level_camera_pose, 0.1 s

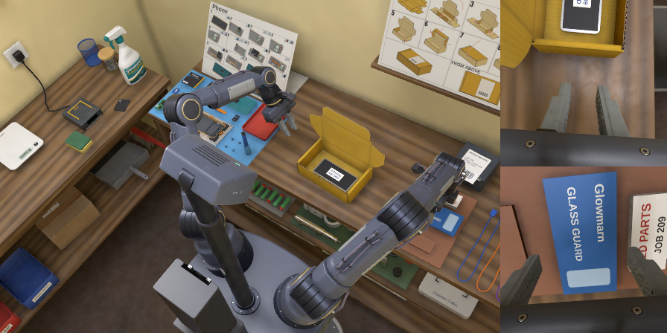R 365 1439 793, 1 100 0, 59 0 81, 90. L -70 1370 1102, 31 91 -29, -68 0 -73, 26. Base. Camera 1511, -12 81 57, 99 15 0
R591860448501600500559500581090 L482843525531591471432500427026 B500500500

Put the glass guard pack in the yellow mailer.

R591867448501600500559500581089
